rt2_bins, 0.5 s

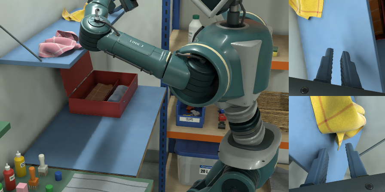R 652 -250 414, 85 -1 -53, 53 0 85, 30. L 573 -7 436, 63 -23 -74, -74 14 -66, 14. Base. Camera -332 1192 799, 45 -79 -42, -87 -49 0

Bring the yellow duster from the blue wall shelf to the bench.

0 147 130 124 128 128 128 194 128 128 128 128 128 128 222 128 128 128
